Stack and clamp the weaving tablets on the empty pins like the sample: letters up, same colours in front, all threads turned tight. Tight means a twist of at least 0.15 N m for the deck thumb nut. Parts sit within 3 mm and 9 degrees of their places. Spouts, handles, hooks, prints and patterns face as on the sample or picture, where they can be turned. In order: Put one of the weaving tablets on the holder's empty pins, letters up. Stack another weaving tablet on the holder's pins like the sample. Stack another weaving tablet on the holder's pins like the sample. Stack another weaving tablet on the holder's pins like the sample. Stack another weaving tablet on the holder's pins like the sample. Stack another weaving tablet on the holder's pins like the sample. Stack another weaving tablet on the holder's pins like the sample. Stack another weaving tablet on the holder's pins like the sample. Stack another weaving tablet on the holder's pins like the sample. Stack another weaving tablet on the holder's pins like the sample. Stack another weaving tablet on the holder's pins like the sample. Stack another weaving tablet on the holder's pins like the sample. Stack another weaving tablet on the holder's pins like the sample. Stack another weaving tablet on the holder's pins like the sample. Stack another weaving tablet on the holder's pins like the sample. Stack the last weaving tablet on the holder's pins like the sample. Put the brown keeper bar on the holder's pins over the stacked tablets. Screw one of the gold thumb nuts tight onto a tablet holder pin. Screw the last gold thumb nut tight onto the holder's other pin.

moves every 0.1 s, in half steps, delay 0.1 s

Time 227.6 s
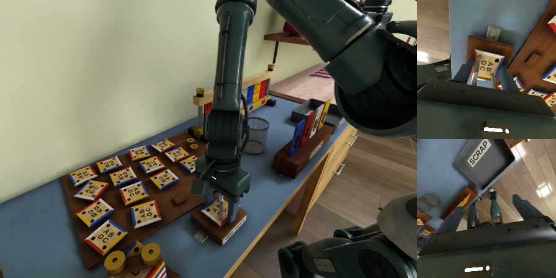C533 R629537443499600500596501529110e703500437 L508602332500600500426500568058e519483370

hold
hold
L500500500498500500510
L500500500498500500507
hold
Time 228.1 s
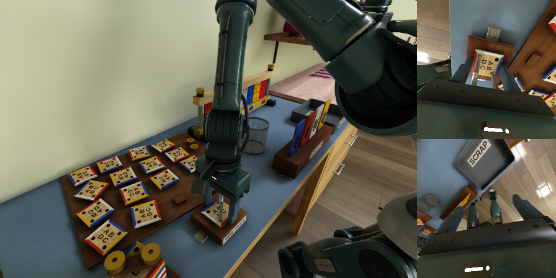C533 R629537443499600500596501529110e703500437 L508602332500600500426500568066e519483370

hold
L500484500
L500454500
L500426500
L500404500502500500500
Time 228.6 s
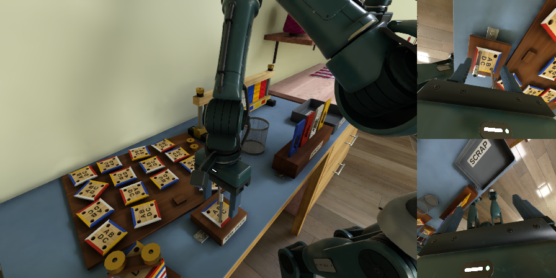C533 R629537443499600500596501529110e703500437 L508595332500600500426500568065e523481372

L485408505502496500500
L459426510500492500500
L430454515500488500500e508514522
L406484520500484498500e474528509
L396506522500480498500e455542503
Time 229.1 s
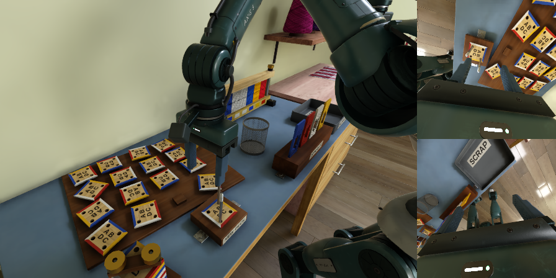C533 R629537443499600500596501529110e703500437 L497576334499600501422499562065e536477381

L396522522500480500500e447548500
L398530522500482502500e444552495
L398536522500482502500e443556491
L398538522502480502500
L398538522502480502500
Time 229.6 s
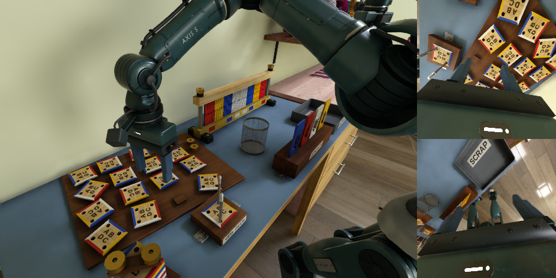C533 R629537443499600500596501529110e703500437 L469582340501600500412501547065e522490381

L400536523502482502500
L398536522502482502500e448566465
L398536522502482502500e448568455
L398536522502482502500e449576447
L408534520502484502500e453576440
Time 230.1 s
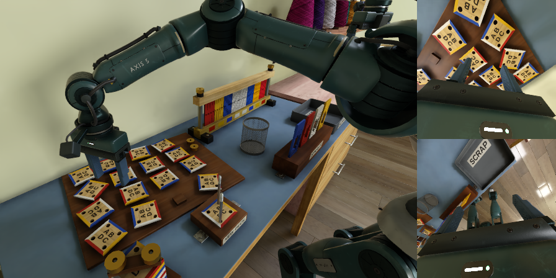C533 R629537443499600500596501529110e703500437 L441592346501600500405501531065e508509373

L421530517502486502500e462570433
L445520511502490502500
L471508504502494502500
L489502504
hold
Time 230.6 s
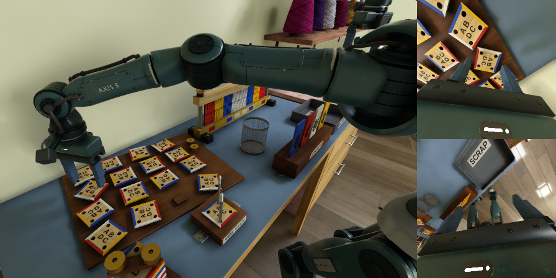C533 R629537443499600500596501529110e703500437 L426597350500600500402500522065e499525358

hold
hold
L500516502
L499532504500502500500
L497536504
L498528502
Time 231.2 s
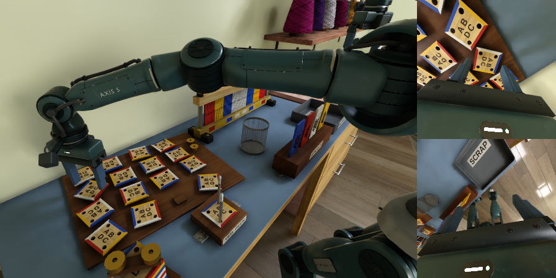C533 R629537443499600500596501529110e703500437 L426601350500600501403500522065e498528357

L500518500
L500510498
L500504500
hold
hold
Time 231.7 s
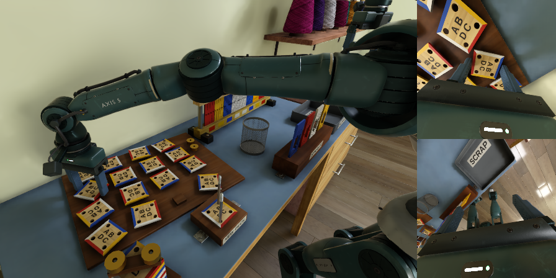C533 R629537443499600500596501529110e703500437 L426606350500600501403500522065e498532356

L500500500500500500488
hold
hold
hold
L500496500
L502476498500500500490
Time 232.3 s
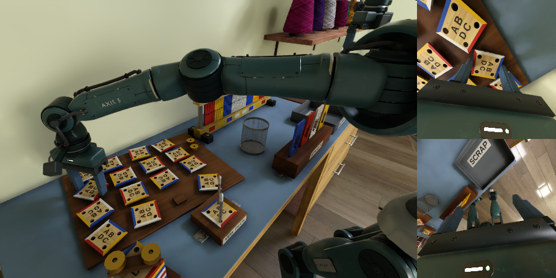C533 R629537443499600500596501529110e703500437 L426606351500600501403500523058e498532356

L509458496500502500500
L531456490500506500500e516438544
L553462482498510500500e526426556
L571468473498514500500
L582468467498516500500
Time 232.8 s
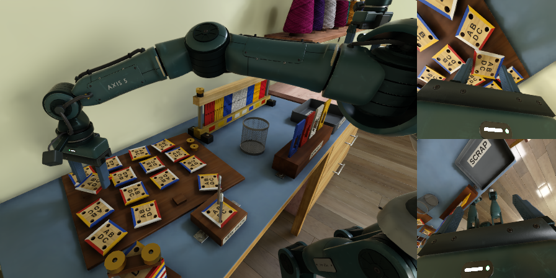C533 R629537443499600500596501529110e703500437 L432596348500600501404499527058e502519365

L588468467498518498500
L590468467498518498500e539432530
L591468465500518498500e539432520
L591468465500518498500e538440516
L591470465498518500500e538444512
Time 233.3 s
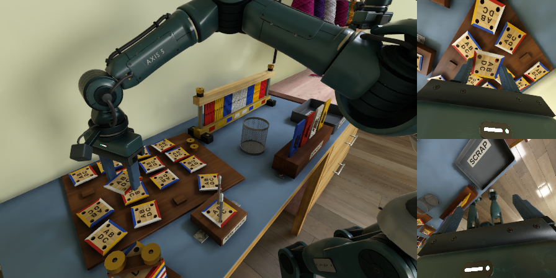C533 R629537443499600500596501529110e703500437 L456587339499600501409499542058e512499375

L588470467498516500500e539446508
L588468467498516498500e538450504
L588468467500518498500
L588472467500518498500
L591476465498518498500
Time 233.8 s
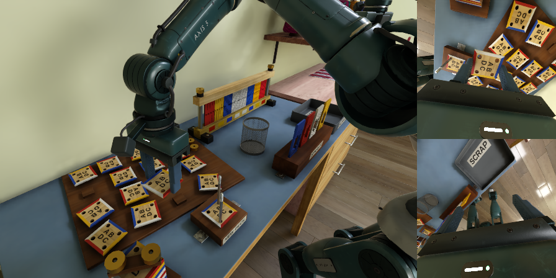C533 R629537443499600500596501529110e703500437 L480579330499600501417498556058e523484376

L579488471498516500500
L560504477500512500500e514474482
L538508485500508498500e504484482
L518506491
hold
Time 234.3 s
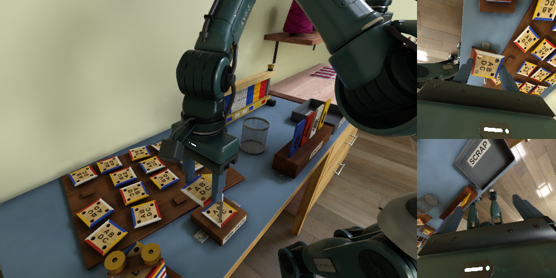C533 R629537443499600500596501529110e703500437 L499577323499600501425498566058e529476373

hold
L501500504
L513502515
L527502530500502500500
L535504538
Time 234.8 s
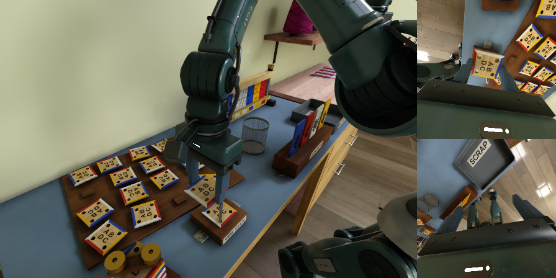C533 R629537443499600500596501529110e703500437 L501577324500600501425499567058e530475374

L535508538500502500500
L522508525
L510508510
L504512503
L500514500
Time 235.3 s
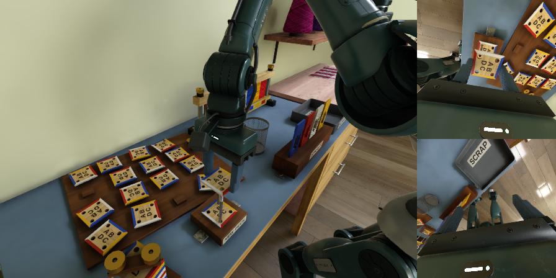C533 R629537443499600500596501529110e703500437 L508579331499600501426499568058e537475379

L500516500e488500489
L500520502e486500487
L500526500
L500532500
L500546500
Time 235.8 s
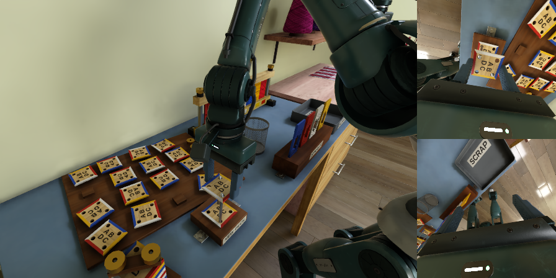C533 R629537443499600500596501529110e703500437 L508584332499600501426499568058e533475377

L500558498
L500564498
L500560500
L500540500
L500518500
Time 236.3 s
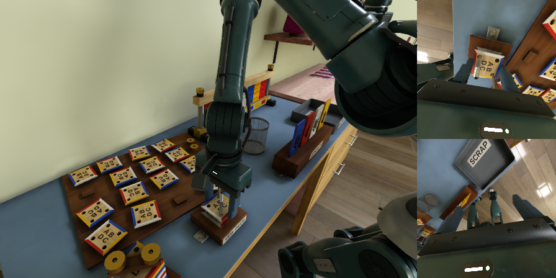C533 R629537443499600500596501529110e703500437 L508599331499600501426499568058e521482370

L500504500
hold
hold
L500500500498500500510
L500500500498500500507
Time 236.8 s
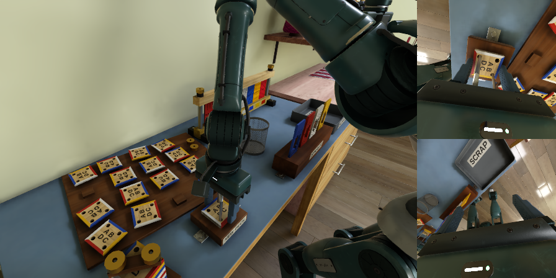C533 R629537443499600500596501529110e703500437 L508602331499600501426499568059e519483369

L500500500500500500500
hold
L493492493
L480478480
L461470462
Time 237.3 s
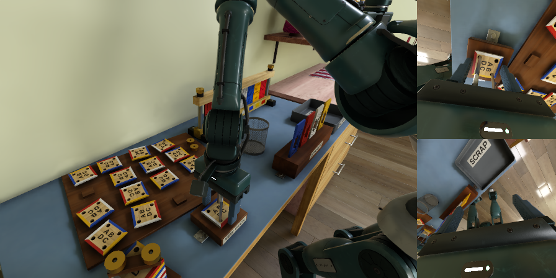C533 R629537443499600500596501529110e703500437 L507600330499600501426499568065e519483369

L442470444
L434462444500498500500
L434442462500496500500e498502500
L436422481500494500500e512492513
L442414493500492500500e518492520
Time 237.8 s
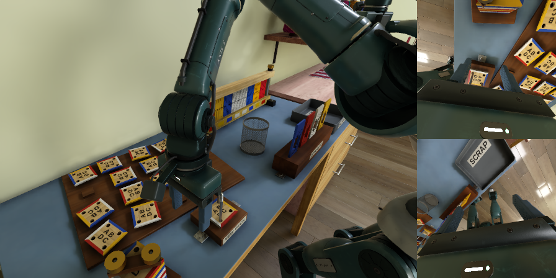C533 R629537443499600500596501529110e703500437 L491588318500600501425499566065e517484368

L435422497500492500500e509500514
L422440501500490502500e494510501
L409462498500488500500e476522487
L400488498500488500500e460534476
L405518497500488502500e453544470
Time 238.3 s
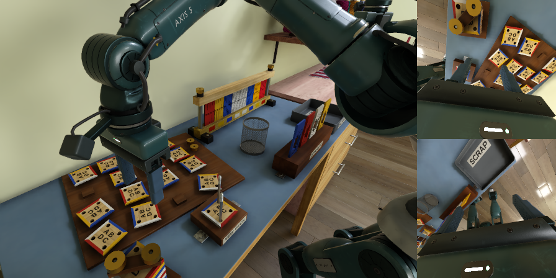C533 R629537443499600500596501529110e703500437 L469571317500600501419500559065e517486369

L421552498500490502500e453552468
L439580500500492500500e458556467
L455594501502494502500
L465590501502496502500
L473576501
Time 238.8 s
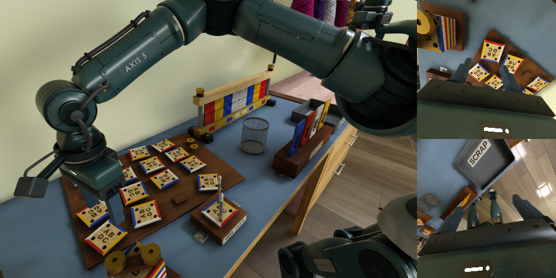C533 R629537443499600500596501529110e703500437 L451589317500600501414500552065e505500361

L484552501500498502500
L492524500
L498508500
hold
hold
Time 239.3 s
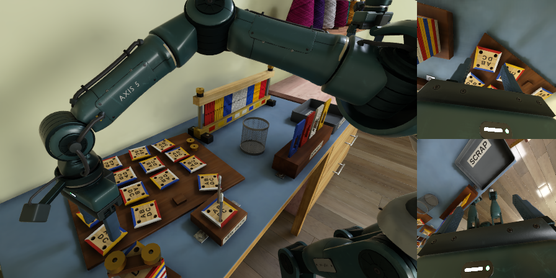C533 R629537443499600500596501529110e703500437 L448598317500600500414500551065e501508358

hold
L500514500500502500500
L500528502
L500532500500502500500
L500528500e494508489
L500518500
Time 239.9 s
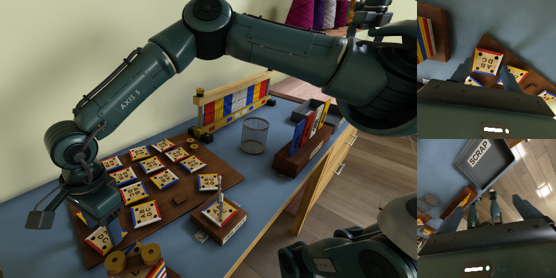C533 R629537443499600500596501529110e703500437 L448603317500600500414500552065e500511357

L500510500
hold
hold
hold
hold
L500500500500500500488
